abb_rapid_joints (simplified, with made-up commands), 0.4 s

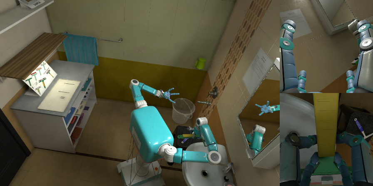R joints 90 55 -55 115 -74 105 -123, 380 -183 201, 0 0 -100, 90 43 0, 38, tips 0 -25 121, 25 0 122, 0 26 122, -25 0 121. L joints 9 90 -17 131 -124 -46 -45, 367 230 335, 32 -79 52, -95 -27 18, 126, tips 0 73 123, 73 0 123, 0 -73 123, -73 0 123. Torso joints 384. Base. Camera -511 -802 1541, 32 66 -68, 92 -37 7
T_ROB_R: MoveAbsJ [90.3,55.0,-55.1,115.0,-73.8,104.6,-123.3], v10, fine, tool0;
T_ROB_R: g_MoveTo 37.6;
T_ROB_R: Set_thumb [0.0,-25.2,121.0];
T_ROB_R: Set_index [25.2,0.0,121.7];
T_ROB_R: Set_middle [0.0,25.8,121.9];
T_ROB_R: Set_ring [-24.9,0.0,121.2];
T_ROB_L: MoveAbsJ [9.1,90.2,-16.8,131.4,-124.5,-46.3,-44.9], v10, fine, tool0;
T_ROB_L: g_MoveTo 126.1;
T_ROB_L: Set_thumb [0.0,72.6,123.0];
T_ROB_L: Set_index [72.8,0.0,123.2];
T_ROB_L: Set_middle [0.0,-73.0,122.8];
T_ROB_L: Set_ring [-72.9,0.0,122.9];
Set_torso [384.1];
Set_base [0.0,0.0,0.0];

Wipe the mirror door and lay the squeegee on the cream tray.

T_ROB_R: MoveAbsJ [89.7,54.8,-54.5,115.1,-74.3,105.0,-123.1], v10, fine, tool0;
T_ROB_R: g_MoveTo 22.7;
T_ROB_R: Set_thumb [0.0,2.8,103.2];
T_ROB_R: Set_index [-15.9,-7.0,86.7];
T_ROB_R: Set_middle [1.0,-8.2,100.9];
T_ROB_R: Set_ring [12.1,-9.0,97.8];
T_ROB_L: MoveAbsJ [8.9,89.9,-16.8,131.4,-124.7,-46.3,-44.9], v10, fine, tool0;
T_ROB_L: Set_thumb [0.0,72.5,123.0];
T_ROB_L: Set_index [73.1,0.0,122.8];
T_ROB_L: Set_middle [0.0,-72.9,122.9];
T_ROB_L: Set_ring [-72.8,0.0,123.0];
Set_torso [385.1];
